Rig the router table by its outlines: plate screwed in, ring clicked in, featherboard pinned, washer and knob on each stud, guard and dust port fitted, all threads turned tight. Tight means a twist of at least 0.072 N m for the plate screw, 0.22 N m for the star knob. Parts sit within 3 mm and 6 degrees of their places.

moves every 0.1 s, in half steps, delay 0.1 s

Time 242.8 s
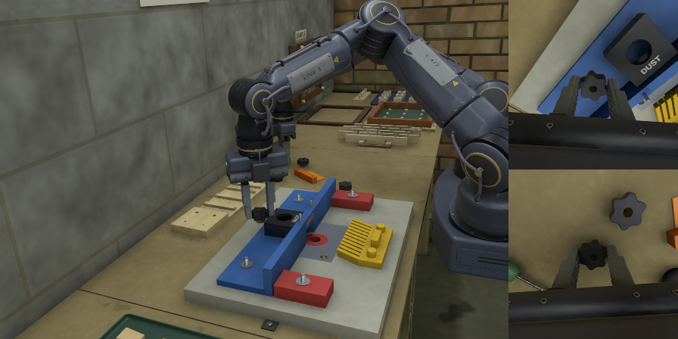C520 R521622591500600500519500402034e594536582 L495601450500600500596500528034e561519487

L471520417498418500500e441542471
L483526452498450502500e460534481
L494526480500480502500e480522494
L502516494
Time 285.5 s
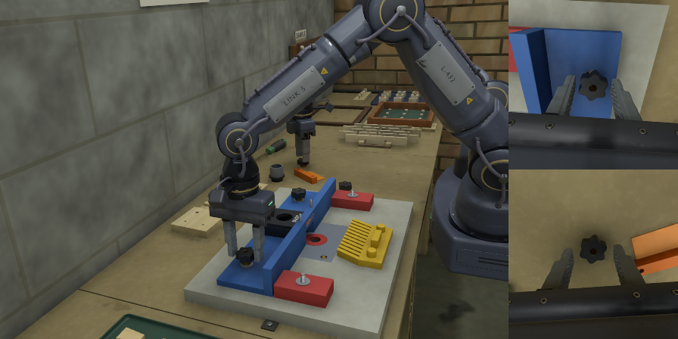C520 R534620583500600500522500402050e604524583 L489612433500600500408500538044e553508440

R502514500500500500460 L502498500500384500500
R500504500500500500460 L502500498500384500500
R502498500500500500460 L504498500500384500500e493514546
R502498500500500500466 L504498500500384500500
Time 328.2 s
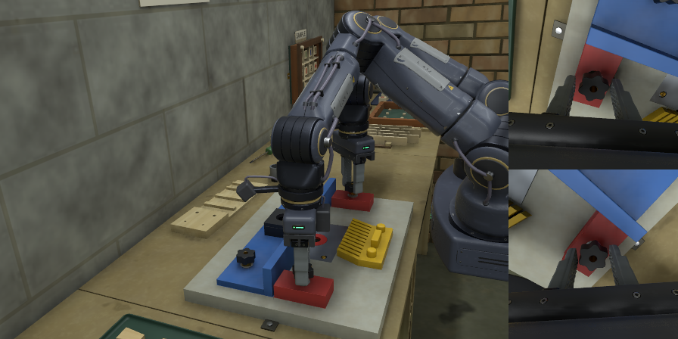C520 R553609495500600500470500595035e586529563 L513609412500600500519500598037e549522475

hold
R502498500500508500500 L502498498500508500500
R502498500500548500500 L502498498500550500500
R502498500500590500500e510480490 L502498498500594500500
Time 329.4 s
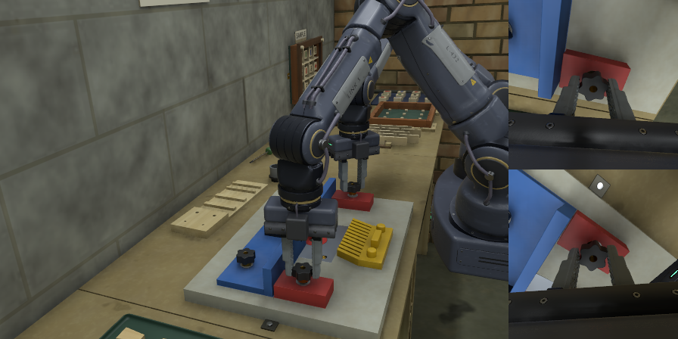C520 R553609496500600500599500516034e592517555 L513609412500600500592500461034e559506457

R502498500500612500500 L502498498502618500500
R502500500500614500500 L502498500500618500500
R502500500500610500500 L502498500500614500500
R500500500500610500500e510484474 L502498500502614500500
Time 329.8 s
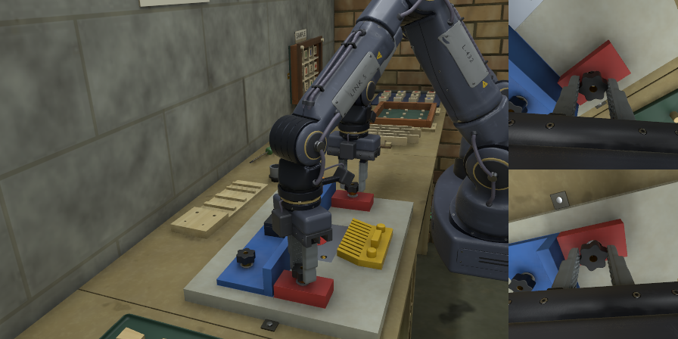C520 R553609496500600500577500436034e596511549 L513609412500600500527500404034e563501446

R500500500500610500500 L502498498500614500500
R500500500500612500500 L502498498500616500500e511496462
R500500500500612500500 L502498498500616500500
R500500500500610500500 L502498500500614500500
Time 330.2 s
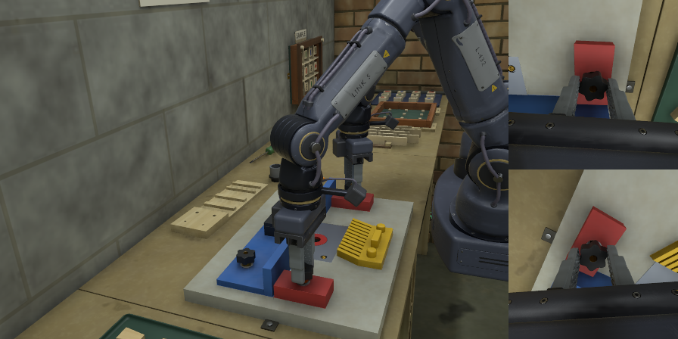C520 R553609495500600500505500400034e599507542 L513609412500600500444500417034e567499436

R500500500500612500500 L502498500500616500500
R500500500500612500500 L502498498500616500500
R500500500500612500500 L502498498500616500500e504502478
R500500502500610500500 L502498498500614500500
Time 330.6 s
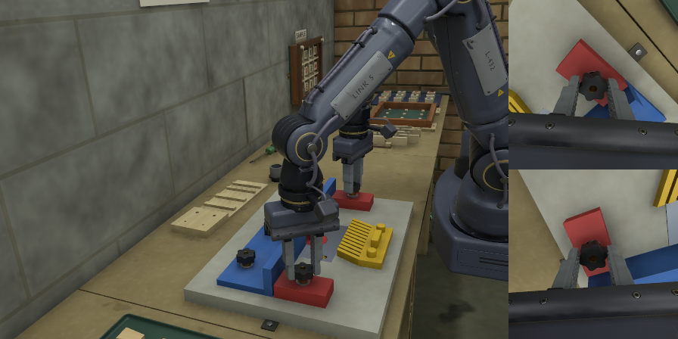C520 R553609495500600500429500430034e602504535 L513609412500600500401500490034e569498428

R502500502500612500500 L502498500500616500500
R502500502500610500500e513494470 L502498498500608500500
R502500502500610500500 L502498498500566500500
R502500502500604500500
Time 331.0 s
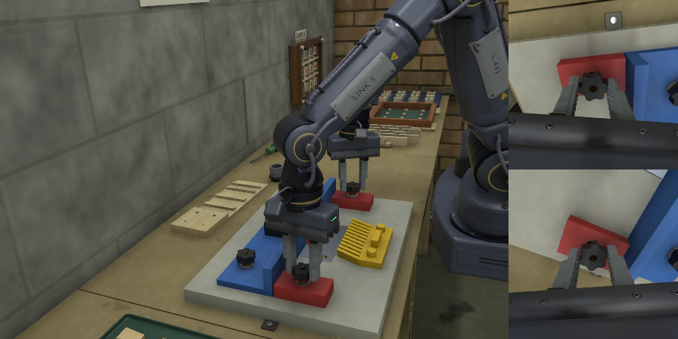C520 R553609495500600500400500507034e606502527 L513609412500600500424500565034e571499423

R502500502500564500500
R502500502500522500500
hold
hold
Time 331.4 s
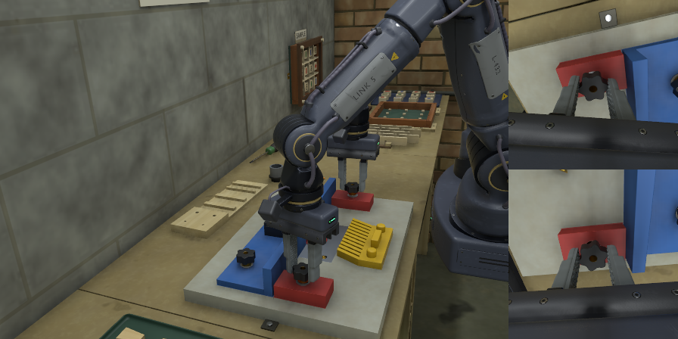C520 R553609495500600500410500545034e608501522 L513609412500600500427500568034e571499423

R502500502500500500510 L502498498500500500510
hold
hold
hold
hold
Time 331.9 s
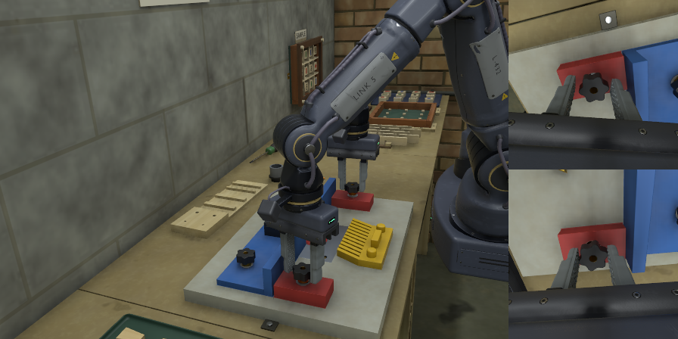C520 R552609495500600500411500545042e608501522 L513609411500600500427500568044e571499423

hold
R504498500500474500500 L504498502500472500500
R504498500500426500500 L504498502500426500500
R502498500500396500500 L502498502500396500500
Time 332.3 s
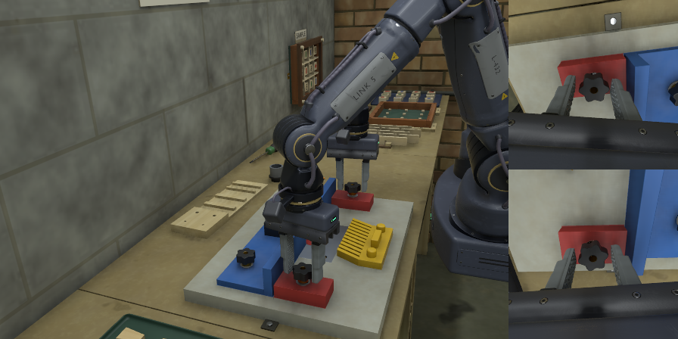C520 R553609495500600500405500530044e607501523 L513609411500600500417500555044e571499423

R502498502500388500500 L502498502500388500500e487500528
R502498502500384500500 L502500502500384500500
R504500500500384500500 L502498502500384500500
R504500500498388500500e479516542 L504498500500386500500
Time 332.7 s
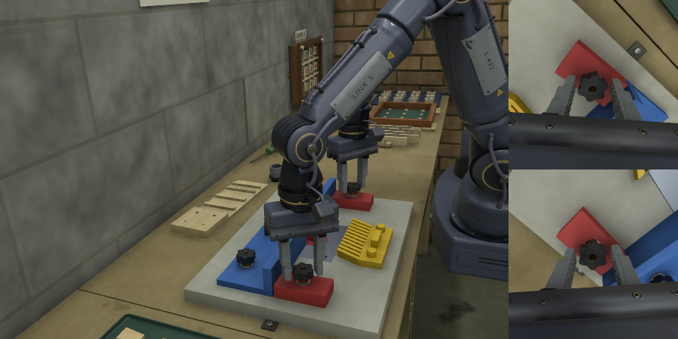C520 R552609496500600500415501447044e604502531 L513609412500600500404500473044e569498428

R502498500500388500500 L504498500500388500500
R502498502500386500500 L502498502500388500500e483504540
R502498500500384500500 L502498502500384500500
R502500502500386500500 L502498502500384500500
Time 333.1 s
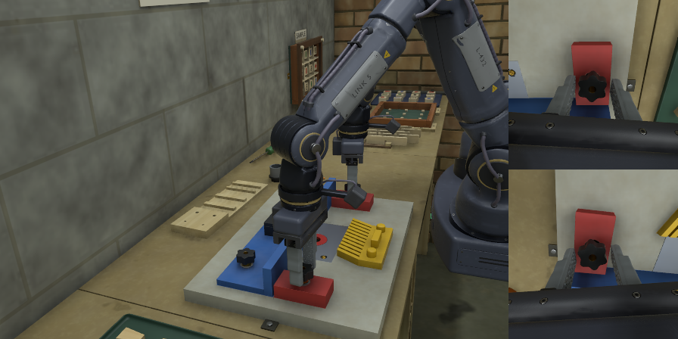C520 R553609495500600500485500401044e600506539 L513609412500600500458500409044e567499435

R504500500500384500500 L504498500500384500500
R504500500500384500500 L502498500500386500500e479514548
R502498500500384500500 L502498500500386500500
R502498502500386500500e481528536 L502498502500386500500
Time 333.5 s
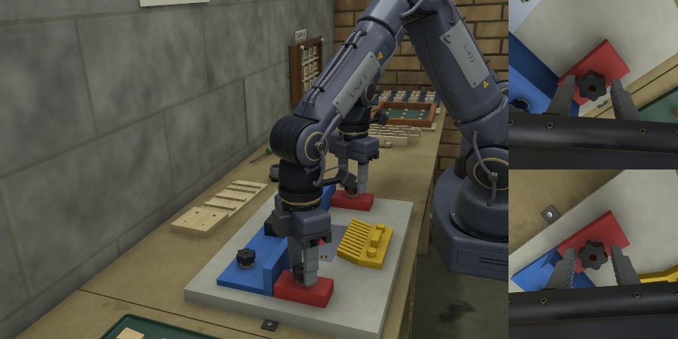C520 R553609495500600501566500425044e597510546 L513609412500600500543500410044e563501445

R502498500500384500500 L504498500500384500500
R502500502500386500500 L504498502500386500500e475528554
R502500500500388500500 L502500500500386500500
R502500500500386500500 L502500500500386500500
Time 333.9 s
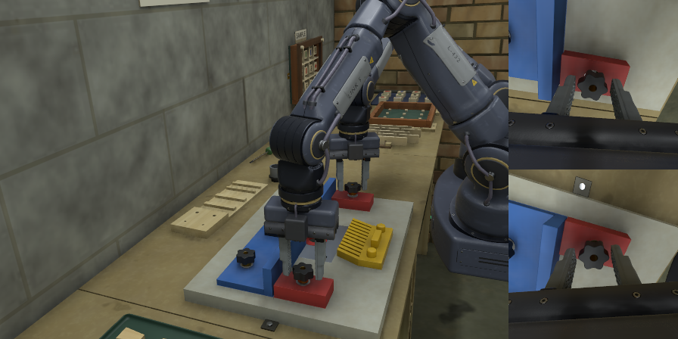C520 R552609495500600501600500503044e593515553 L513609412500600500597500476044e559505456

R504498500500386500500 L502498500500388500500
R504498502498386500500 L504498502500388500500e475540550
R502500502498386500500 L502498502500388500500
R502500502500384502500e484536524 L502498500500384500500
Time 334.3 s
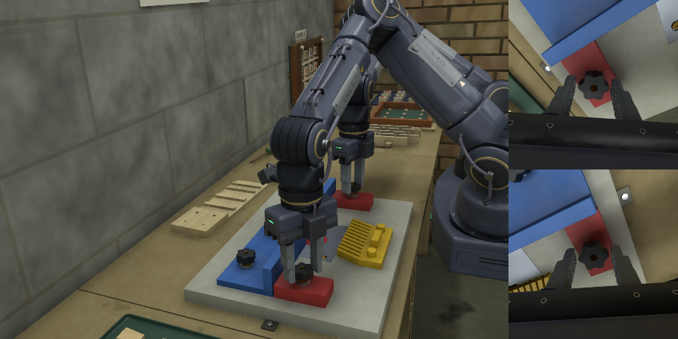C520 R553609496500600500562500578044e590521558 L513609412500600500582500558044e554513467

R502498500500386502500 L502498500500384500500
R502498500500410500476 L504498500498408500476
R502498500500456500500 L504500500498456500500
hold
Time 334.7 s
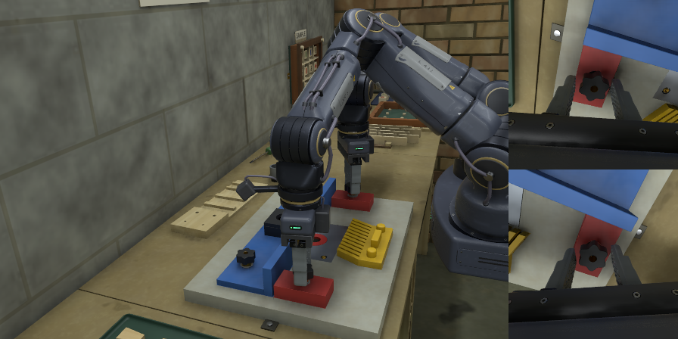C520 R552609496500600500495500600042e587528563 L513609412500600499523500597044e550521474

hold
R504500500500500500500
hold
R504500500500526500500 L502498498500526500500
